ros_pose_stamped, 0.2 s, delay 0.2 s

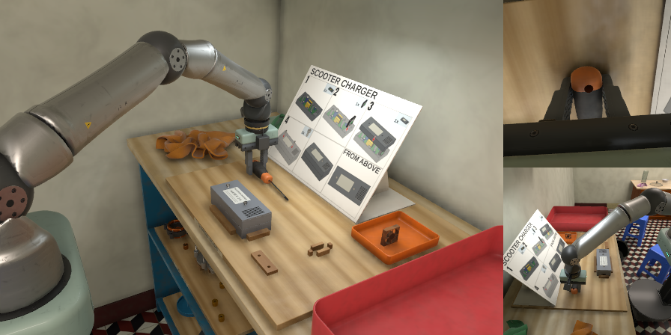R 648 334 828, 0 0 -100, 100 -2 0, 32. Camera 119 -633 1391, 42 79 -45, 88 -47 1
pose: {position: {x: 0.6476, y: 0.3344, z: 0.8279}, orientation: {x: -0.713, y: -0.701, z: -0.001, w: 0.001}}
gripper: {position: 0.0325}

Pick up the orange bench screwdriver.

pose: {position: {x: 0.6471, y: 0.3245, z: 0.8822}, orientation: {x: -0.706, y: -0.694, z: -0.103, w: 0.100}}
gripper: {position: 0.0295}
